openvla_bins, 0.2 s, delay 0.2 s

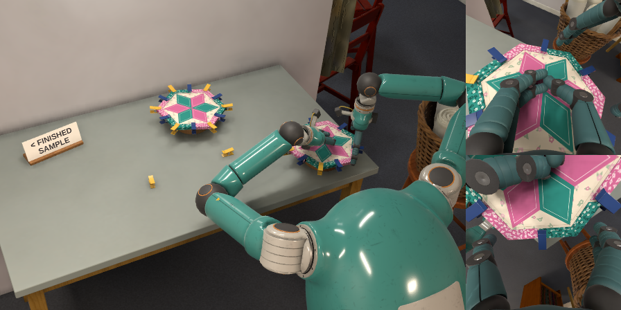R 385 -33 2013, -5 73 68, 20 -66 72, 126, tips 0 -84 140, 12 83 141, -12 83 142. L 295 -54 2023, 54 3 84, 78 35 -52, 0, tips 0 8 144, 12 -2 146, -12 1 141. Base. Camera 2182, 5 -74 -67

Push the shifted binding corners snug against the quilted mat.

128 127 128 128 128 128 255 128 128 128 128 128 128 128 128 128 128 128 128 128 128 128 0 128 128 128 128 128 128 128 128 128 128 128 128
